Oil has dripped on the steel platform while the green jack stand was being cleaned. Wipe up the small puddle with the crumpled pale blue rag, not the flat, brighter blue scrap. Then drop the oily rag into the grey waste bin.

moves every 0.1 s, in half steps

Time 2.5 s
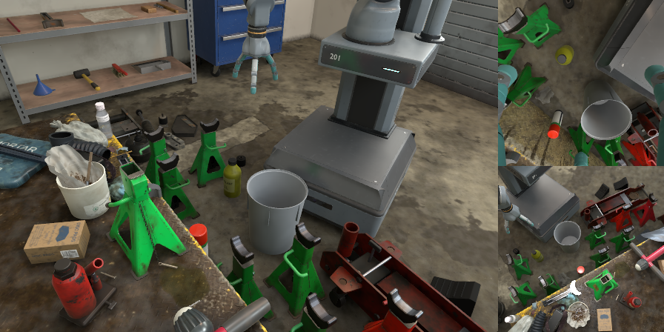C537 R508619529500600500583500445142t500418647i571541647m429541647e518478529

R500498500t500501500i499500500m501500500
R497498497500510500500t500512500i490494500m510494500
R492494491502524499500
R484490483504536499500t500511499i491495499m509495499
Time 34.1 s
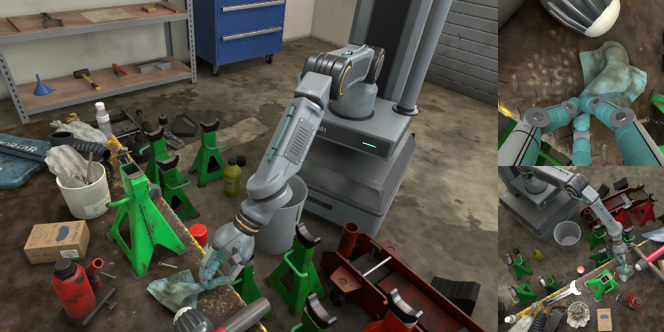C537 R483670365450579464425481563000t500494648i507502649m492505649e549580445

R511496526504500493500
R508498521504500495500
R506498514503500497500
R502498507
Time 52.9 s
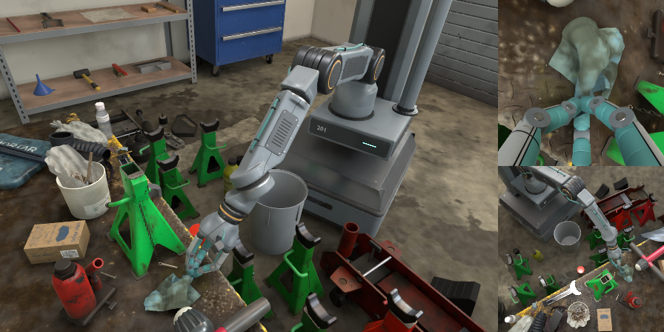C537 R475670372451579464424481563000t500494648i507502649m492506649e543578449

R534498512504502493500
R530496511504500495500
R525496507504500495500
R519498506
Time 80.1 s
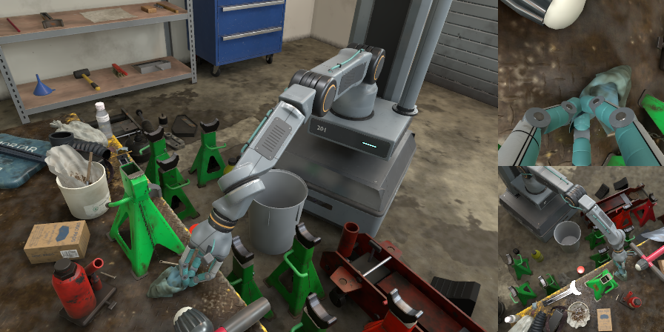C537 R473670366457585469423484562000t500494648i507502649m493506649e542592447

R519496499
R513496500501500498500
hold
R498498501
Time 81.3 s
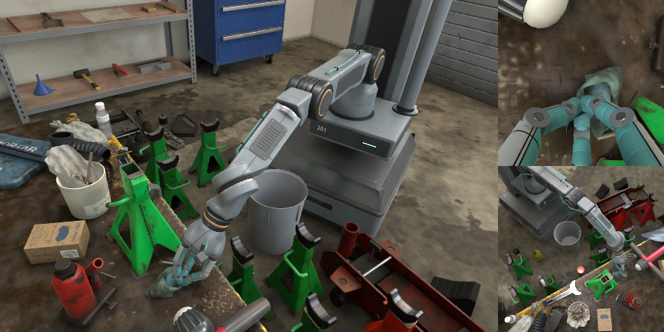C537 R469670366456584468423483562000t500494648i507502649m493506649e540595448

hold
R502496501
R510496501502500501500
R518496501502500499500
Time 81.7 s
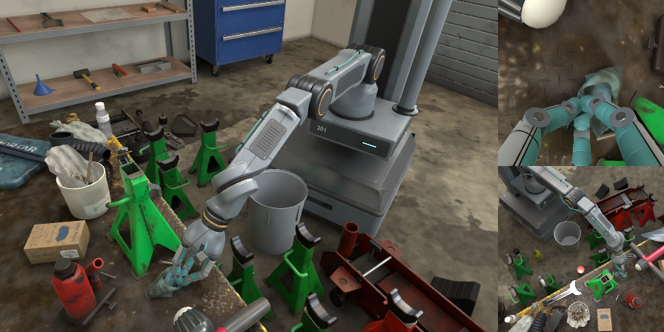C537 R469670366456584468423483562000t500494648i507502649m493506649e540595448

R523496500503500497500
R525496501
R525498501501500496500
R524498503501500496500
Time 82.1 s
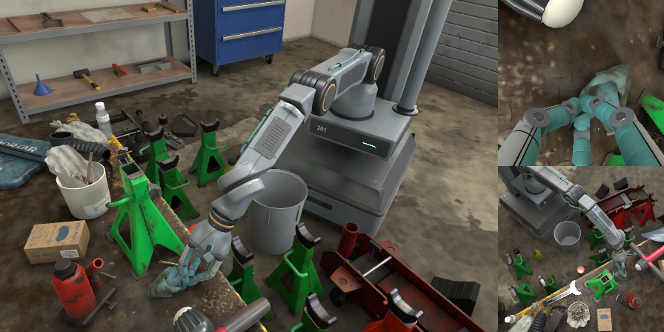C537 R473670366457585469423484562000t500494648i507502649m493506649e542591447

R518496501
R514496502
R506498502
R498496501
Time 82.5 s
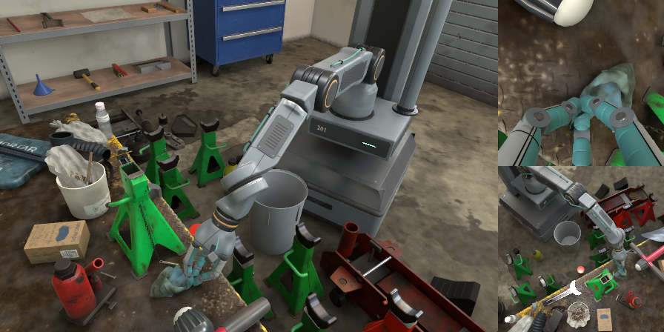C537 R475670366458585469423484562000t500494648i507502649m493506649e543589447

R489498501
R485498502499500502500
R480498503
R479498502499500504500
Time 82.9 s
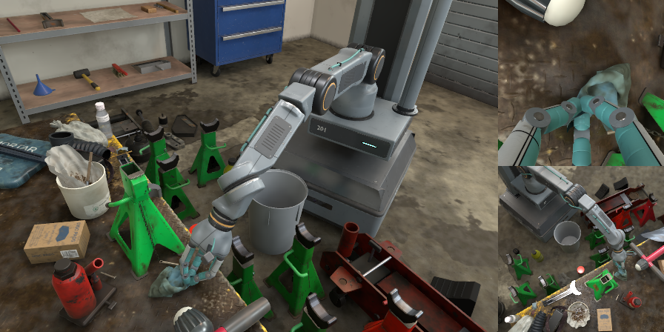C537 R473670366457585469423484562000t500494648i507502649m493506649e542591447

R477498501497500503500
R477496501
R480496503
R487498502499500502500
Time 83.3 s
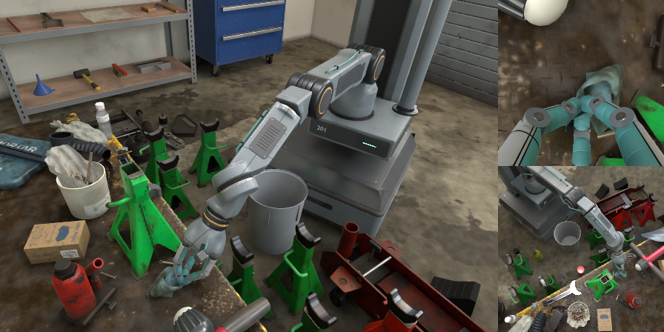C537 R469670367456584468423484562000t500494648i507502649m493506649e540594448

hold
hold
hold
hold
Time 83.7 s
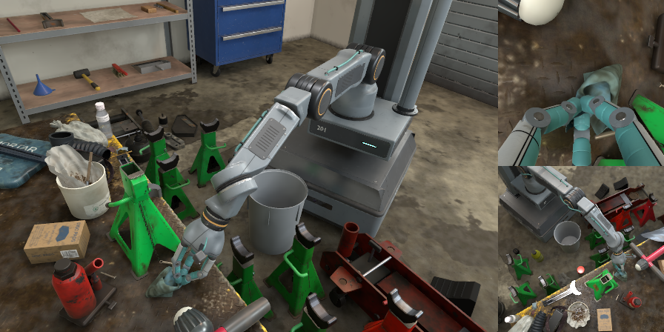C537 R469670367456584468423483562000t500494648i507502649m493506649e540595448

R502496501
R506496500
R513496500501500498500
R516496501
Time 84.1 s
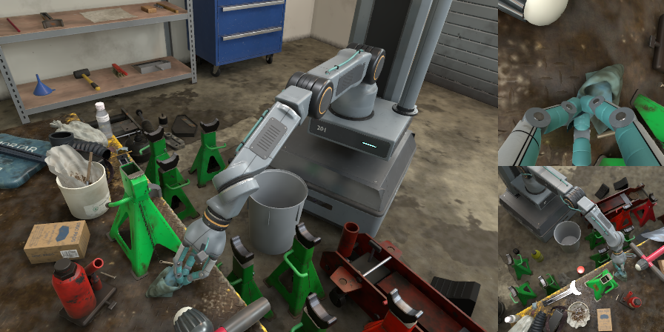C537 R470670367456584469423483562000t500494648i507502649m493506649e540594448

R518498501
R518498501501500498500
R516498501
R513496500501500498500
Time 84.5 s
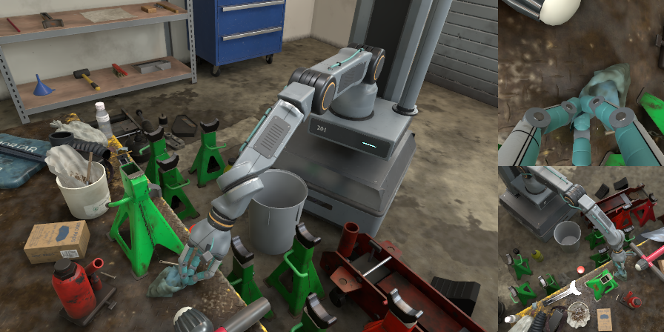C537 R473670367457585469423484562000t500494648i507502649m493506649e541591447

R506496500
R499498502
R493498502
R489498503
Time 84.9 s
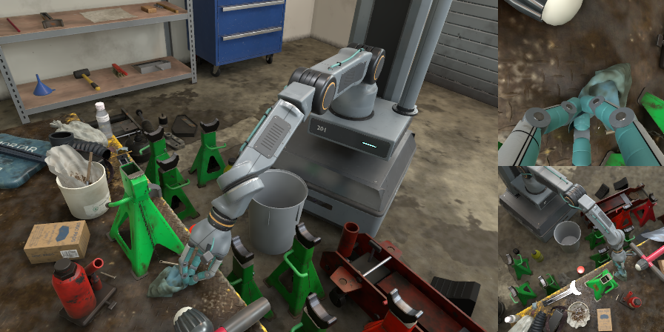C537 R473670367457585469423484562000t500494648i507502649m493506649e541591447

R484498504499500502500
R482496503
R482496503
R482496503498500501500
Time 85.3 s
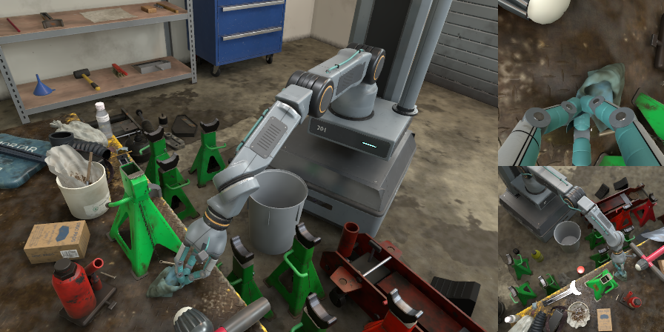C537 R470670367457585469423483562000t500494648i507502649m493506649e540593448

R487498502
R491498502
R498498501499500502500
R504496501
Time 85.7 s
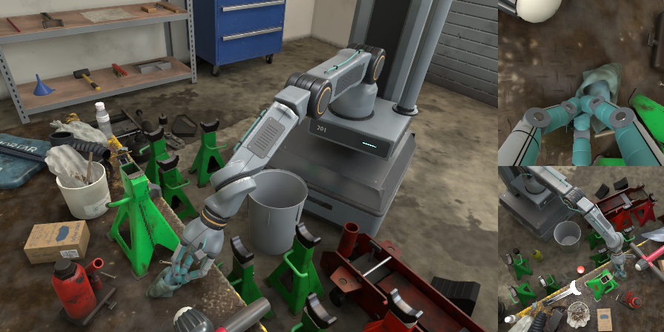C537 R468670367456584468423483562000t500494648i507502649m493506649e540594448

R511496499500500500500
R517496499501500498500
R521498500503500497500
R521496500
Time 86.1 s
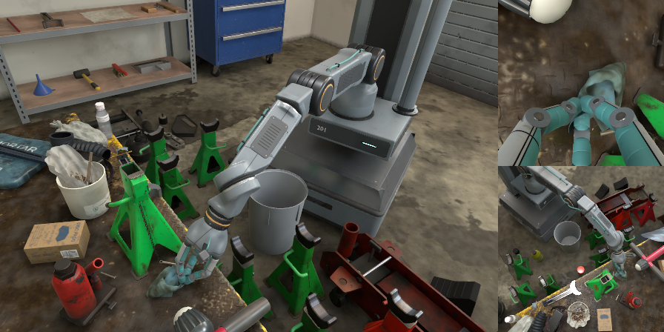C537 R471670367457585469423484562000t500494648i507502649m493506649e541592448

R519496499
R513496500501500498500
R506498500
R499498502
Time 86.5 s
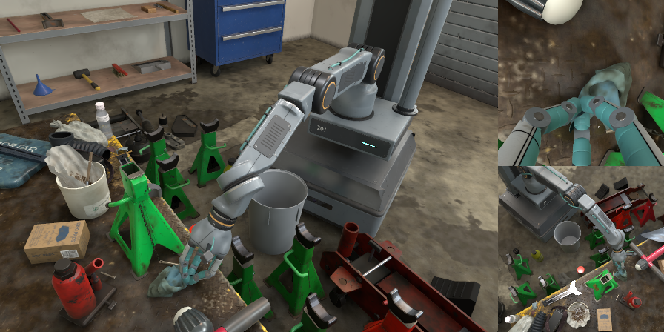C537 R473670367458585469423484562000t500494648i507502649m493506649e542590447

R493498502
R487498502499500502500
R485498502
R482498503497500503500
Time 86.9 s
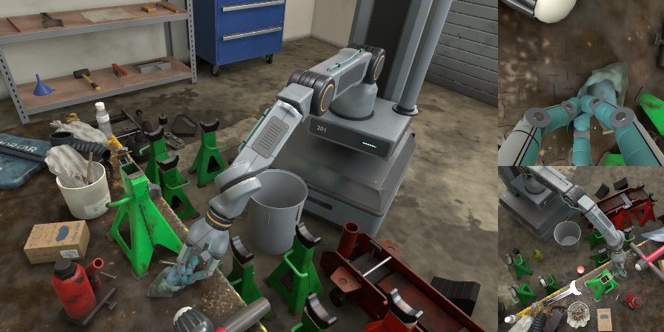C537 R471670367457585469423483562000t500494648i507502649m493506649e541592448

R482496503
R482496503
R487496502
R491498502499500502500
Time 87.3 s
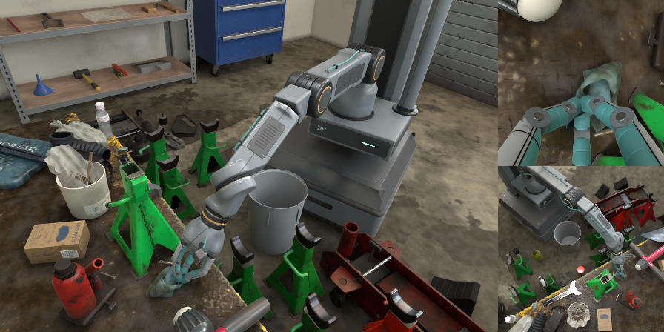C537 R468670368457584469423484562000t500494648i507502649m493506649e540593448

R498498499
R504498499
R511496499501500498500
R517496499
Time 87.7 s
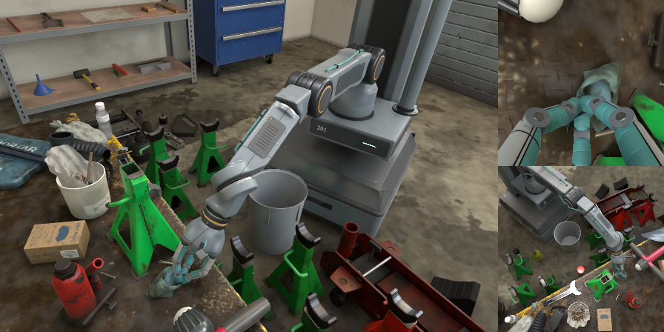C537 R469670367456584469423483562000t500494648i507502649m493506649e540593448

R521498500
R521498498501500498500
R517496499
R513496500501500498500
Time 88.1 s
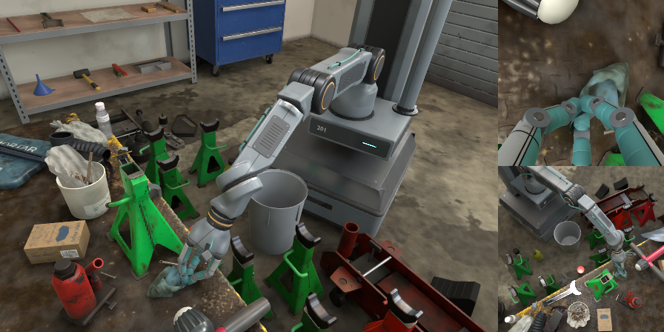C537 R472670367457585469423484562000t500494648i507502649m493506649e541591448

hold
R499498502
R493498502
R489498503
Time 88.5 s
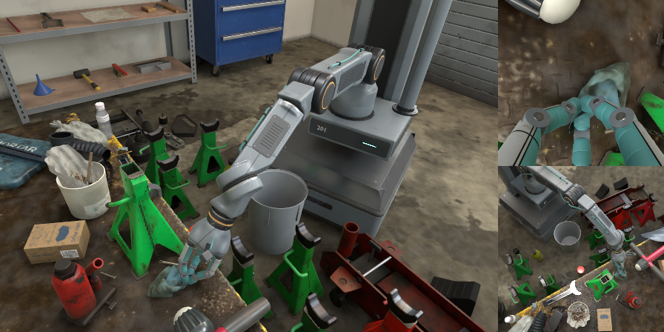C537 R472670367458585469423484562000t500494648i507502649m493506649e541590448

R484498504499500502500
R482496503
R482496503
R484496504498500501500
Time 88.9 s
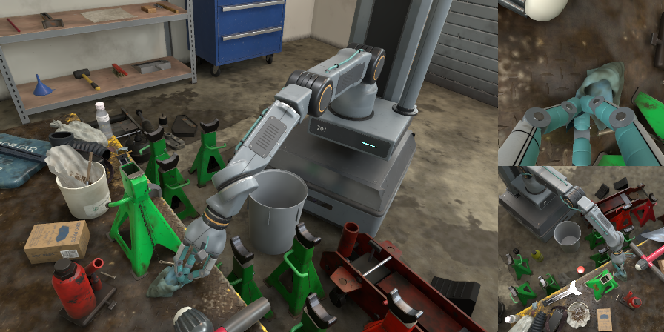C537 R469670368457585469423484562000t500494648i507502649m493506649e540593448

R487498502
R491498502
R498498501499500502500
R504496499
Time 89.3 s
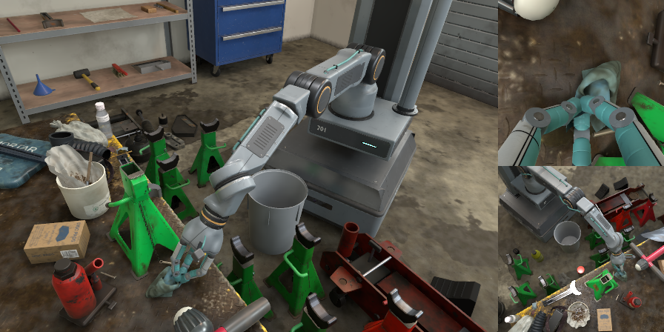C537 R468670368456584468423483562000t500494648i507502649m493506649e539594449

R513496500500500500500
R519498499501500498500
R521496498503500497500
R521496498
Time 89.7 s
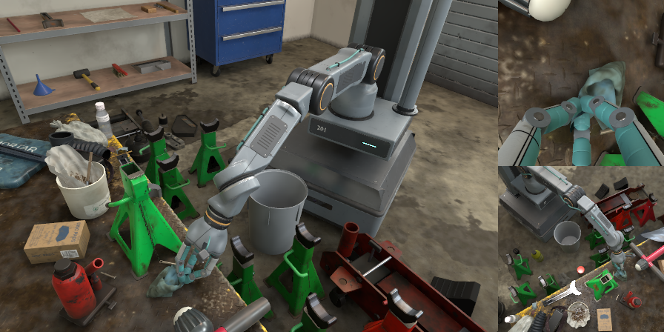C537 R471670367457585469423484562000t500494648i507502649m493506649e540591448

R517496499
R513498500
hold
R500498500
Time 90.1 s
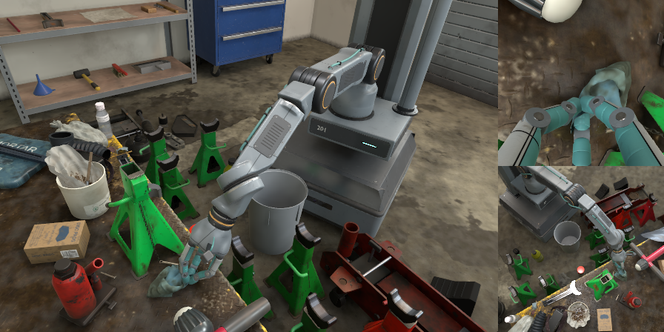C537 R473670367457585470423484562000t500494648i507502649m493506649e541590447

R493496502
R487498502
R484498504498500501500
R482498505
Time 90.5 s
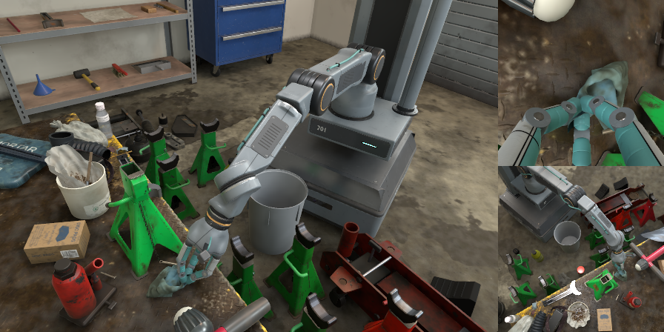C537 R471670367457585469423484562000t500494648i507502649m493506649e541592448

R482496505
R482496503499500502500
R487496502
R489496501499500502500
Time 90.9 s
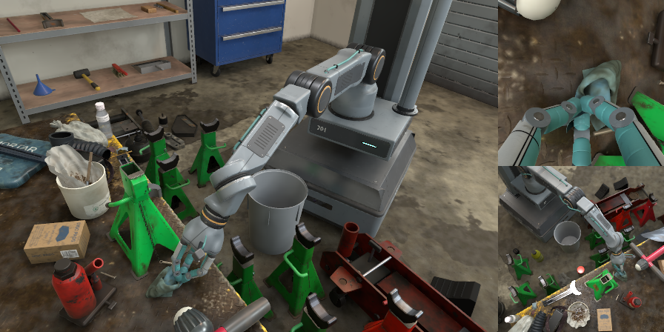C537 R468670368457585469423483562000t500494648i507502649m493506649e539593448

hold
hold
hold
R500498500
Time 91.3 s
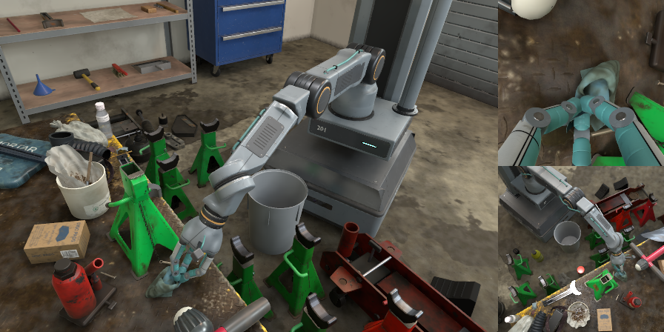C537 R468670368456584469423483562000t500494648i507502649m493506649e539594449

hold
hold
R504496501
R506496500
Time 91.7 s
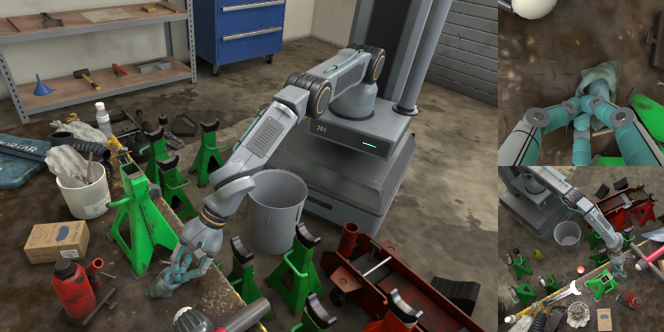C537 R468670368456584469423483562000t500494648i507502649m493506649e539594449

R513496498
R520498497501500498500
R523498499
R523496499501500496500
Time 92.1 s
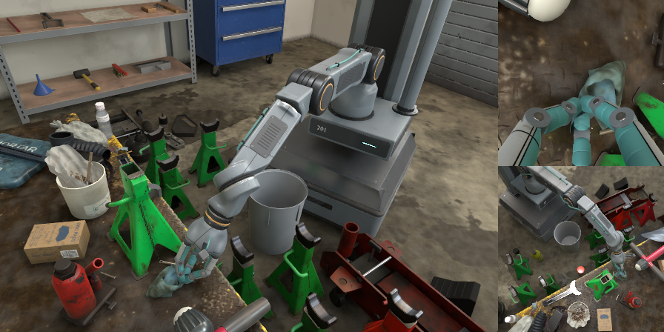C537 R471670367457585469423483562000t500494648i507502649m493506649e540592448

R519496499
R513496500
hold
R500498500
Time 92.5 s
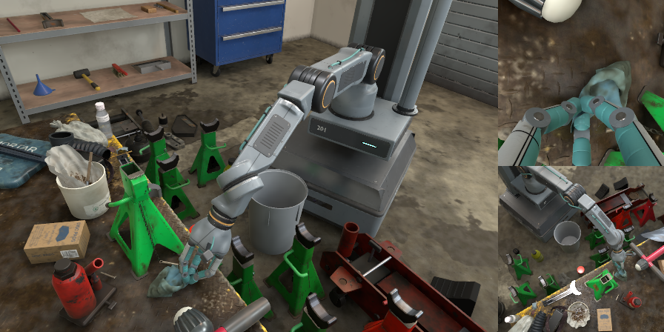C537 R473670367458585469423484562000t500494648i507502649m493506649e541590448

R493498502
R487498502499500502500
R482498503
R482498503
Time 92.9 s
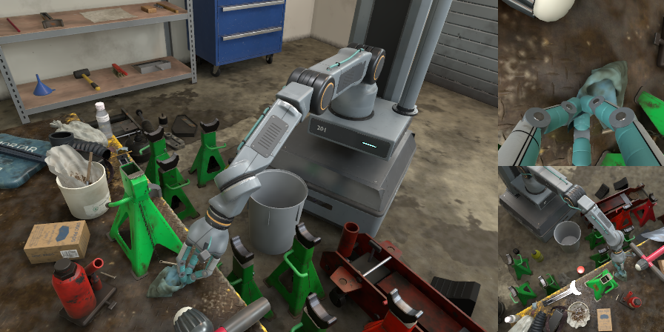C537 R471670367457585469423484562000t500494648i507502649m493506649e541591448

R482496503498500501500
R482496503
R485496502
R491498502499500502500
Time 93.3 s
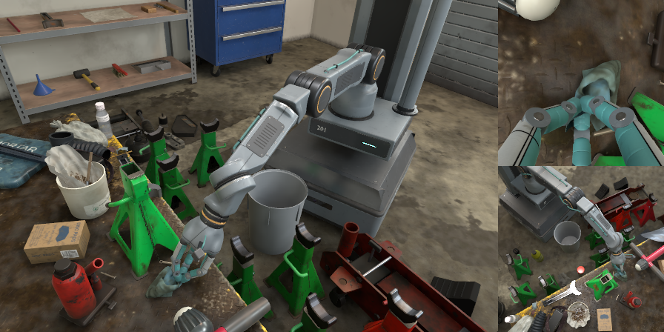C537 R468670368457585468423484562000t500494648i507502649m493506649e539593449

R498498501
R504498499
R513496500500500500500
R519498499501500498500
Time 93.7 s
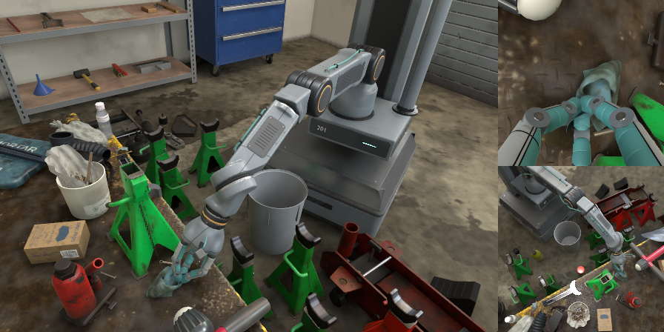C537 R469670368456584468423483562000t500494648i507502649m493506649e540593448

R523496499
R524496497503500497500
R520496497
R513498500
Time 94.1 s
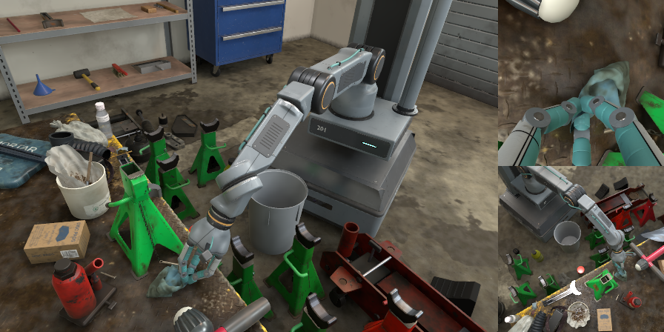C537 R472670367458585470423484561000t500494648i507502649m493506649e541590448

hold
R499498502
R493498502
R487498502498500501500
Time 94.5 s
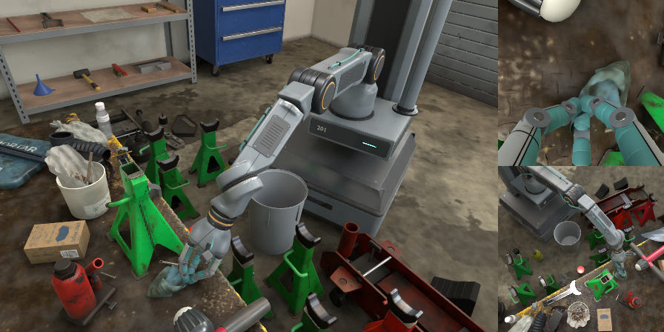C537 R472670367458585470423484561000t500494648i507502649m493506649e541590448

R482498503
R480496503497500503500
R482496503
R485496502
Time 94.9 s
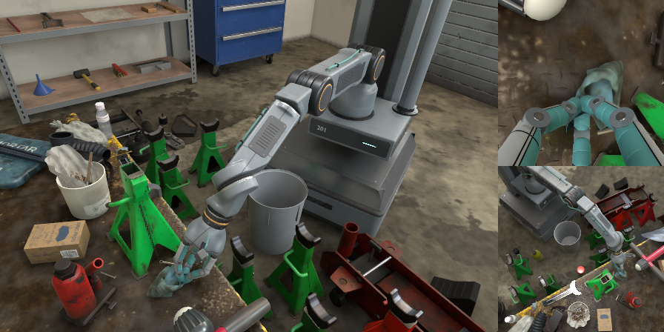C537 R469670368457585469423483562000t500494648i507502649m493506649e540592448

R487496502
R491498502
hold
R502498501
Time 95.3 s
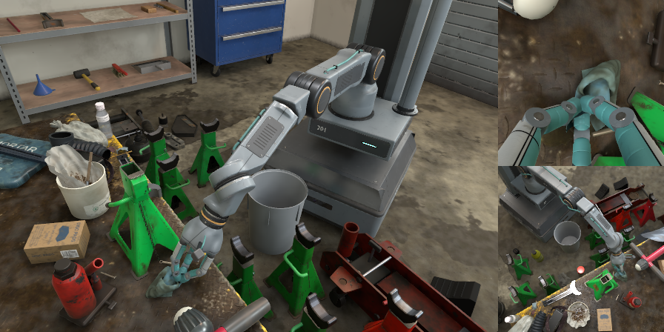C537 R468670368457584469423483562000t500494648i507502649m493506649e539594449

R506496500
R512496501
R518496501501500498500
R522496502503500497500
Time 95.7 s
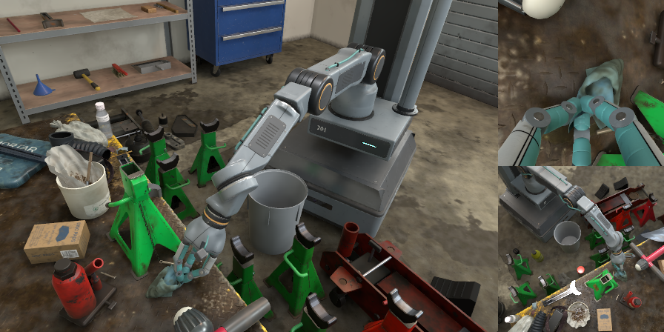C537 R470670368457585469423484562000t500494648i507502649m493506649e540592448

R527496502503500497500
R529496500503500497500
R533498501504500495500
R533496501
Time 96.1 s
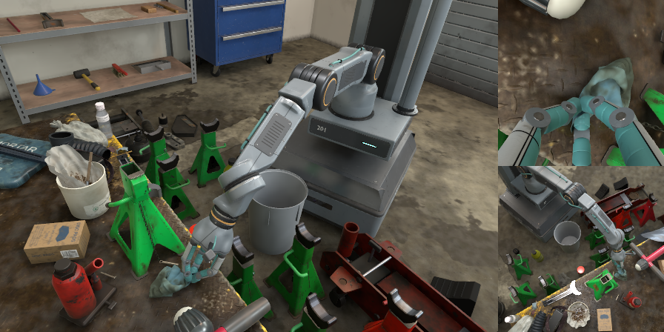C537 R475670368459586470423484561000t500494648i507502649m493506649e542588448

R535496502504500495500
R535496502504500495500
R535498502
R533498501504500495500
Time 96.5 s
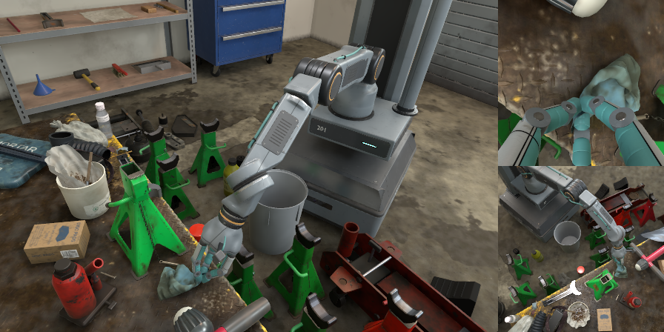C537 R481670368461588472422485561000t500494648i507502649m493506649e544584447

R530498503
R527496502503500497500
R523496500501500496500
R520496502
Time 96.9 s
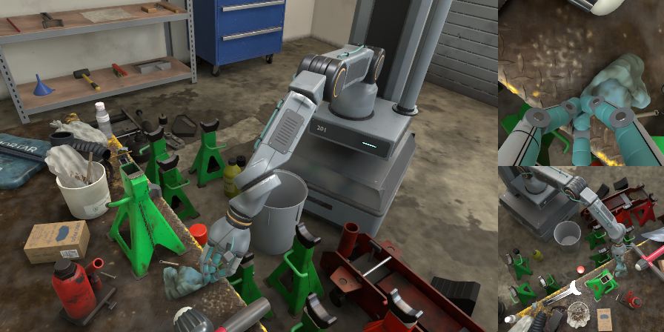C537 R485670368463589473422486561000t500494648i507502649m493506649e546581446

R515498500
R510498501501500498500
R503498505
R497496510
